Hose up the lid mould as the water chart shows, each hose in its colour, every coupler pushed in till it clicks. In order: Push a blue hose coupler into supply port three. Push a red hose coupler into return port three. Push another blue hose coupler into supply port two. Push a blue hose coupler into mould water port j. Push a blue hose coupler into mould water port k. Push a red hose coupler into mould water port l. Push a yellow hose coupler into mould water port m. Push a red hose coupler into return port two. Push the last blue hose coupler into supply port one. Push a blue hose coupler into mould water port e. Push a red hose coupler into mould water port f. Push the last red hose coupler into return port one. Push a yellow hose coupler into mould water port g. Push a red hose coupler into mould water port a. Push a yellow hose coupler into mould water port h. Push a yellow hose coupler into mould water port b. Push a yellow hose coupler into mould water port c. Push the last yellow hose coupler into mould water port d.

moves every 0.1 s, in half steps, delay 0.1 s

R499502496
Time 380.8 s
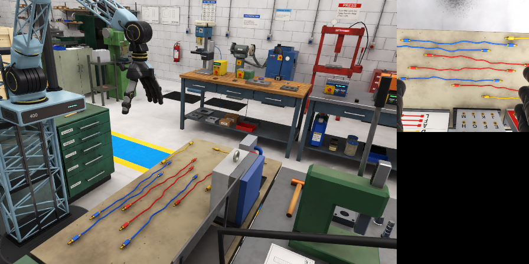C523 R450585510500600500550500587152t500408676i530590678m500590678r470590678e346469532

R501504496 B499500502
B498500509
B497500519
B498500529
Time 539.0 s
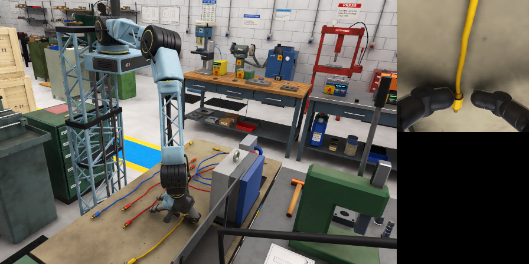C523 R499686454510594533410495542020t500477658i530625657m500520660r470625657e473525493

R497508497
R497506497
hold
Rt500499501
hold
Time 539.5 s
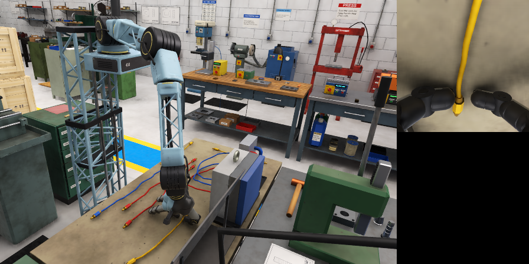C523 R499687454510594533409495542019t500478657i530625657m500520660r470625657e472527493

hold
R496502499
R497502497t500500502m500498500
Rt500504501m500495500
hold
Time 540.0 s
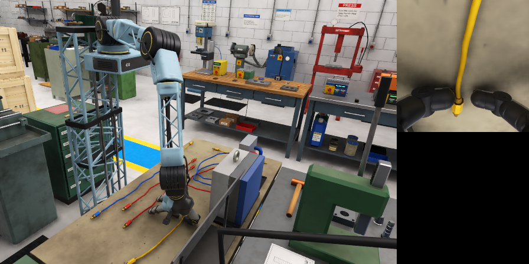C523 R499686453510594533410495542018t500478657i530625657m500519660r470625657e472527493

Rt500504501m500495500
Rt500503501m500495500
Rt500503501m500495500
Rt500503500m500495500
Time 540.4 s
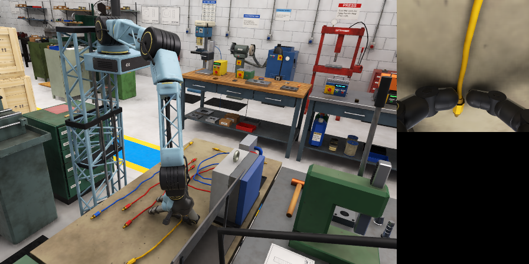C523 R499686453510594533410495542008t500483658i530625657m500513660r470625657e472527493

Rt500504500m500495500
Rt500504500m500495500
Rt500501501m500498500
Rt500503498i500498502m500494496r500499501
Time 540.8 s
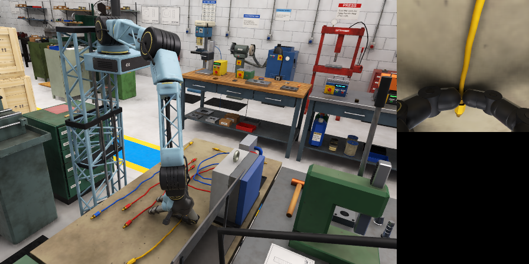C523 R499686453510594533410495542001t500485658i530625657m500510661r470625657e472527493

Rt500506496i500494505m500488493r500495504
Rt500509495i500493506m500484490r500492507
Ri500493506r500492506
Ri500492506r500492506
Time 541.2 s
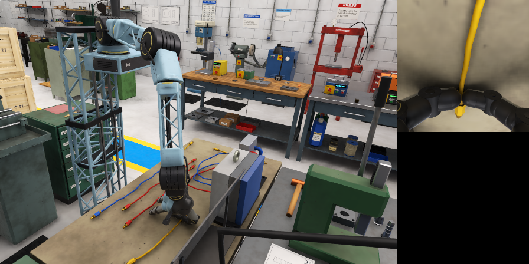C523 R499687453510594533410495542000t500485658i530621660m500509661r470620661e472527493

Rr500492506
Ri500492506r500492505
Ri500492506r500492505
Rr500492505
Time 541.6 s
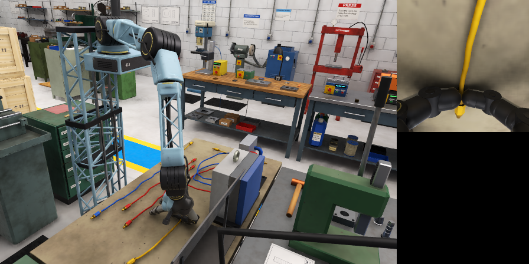C523 R498686453509594533410494542000t500485658i530619662m500509661r470610668e472527493

Rr500492505
R500502500i500492506r500492505
R500484502
R500460502500504498500
